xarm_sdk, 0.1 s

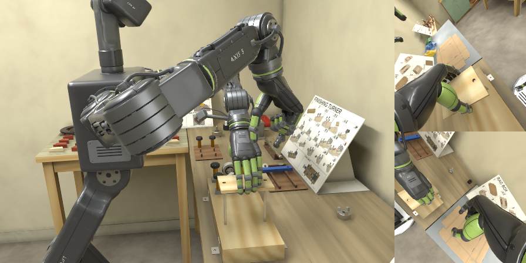R 385 -302 1169, -33 -10 -94, 90 27 -34, 26, tips 15 18 124, 15 75 126, 7 44 74, -10 40 66, -22 39 60. L 354 -141 999, 2 1 -100, 0 100 1, 85, tips 15 3 125, 21 -97 125, 4 -97 125, -13 -97 121, -28 -93 108. Base. Camera 210 -986 1407, 4 95 -29, 100 -6 -5
right.set_servo_cartesian([385.2, -301.6, 1168.9, -160.0, 0.1, 106.8])
right.set_gripper_position(232)
right.move_thumb(15.0, 18.4, 124.2)
right.move_index(14.8, 75.4, 125.8)
right.move_middle(6.6, 43.9, 73.9)
right.move_ring(-9.8, 40.0, 65.8)
right.move_little(-21.5, 38.8, 59.6)
left.set_servo_cartesian([353.7, -141.3, 999.0, 179.3, 1.2, -180.0])
left.set_gripper_position(755)
left.move_thumb(15.0, 3.2, 124.5)
left.move_index(21.2, -96.8, 125.1)
left.move_middle(3.7, -97.4, 124.8)
left.move_ring(-12.7, -97.4, 121.3)
left.move_little(-27.6, -92.5, 107.6)
base.move(0.0, 0.0, 0.0)

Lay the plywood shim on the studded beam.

right.set_servo_cartesian([385.2, -301.2, 1169.0, -160.0, 0.2, 106.9])
right.move_thumb(15.2, 18.5, 124.2)
right.move_index(14.8, 75.2, 125.8)
right.move_middle(6.6, 43.8, 73.5)
right.move_ring(-9.8, 40.0, 65.5)
right.move_little(-21.4, 38.8, 59.6)
left.set_servo_cartesian([354.2, -141.1, 994.5, 179.3, 1.2, -180.0])
left.set_gripper_position(627)
left.move_thumb(15.4, -13.7, 126.1)
left.move_index(20.9, -87.1, 126.2)
left.move_middle(3.8, -93.1, 124.9)
left.move_ring(-12.7, -94.6, 121.3)
base.move(0.0, -0.1, 0.0)
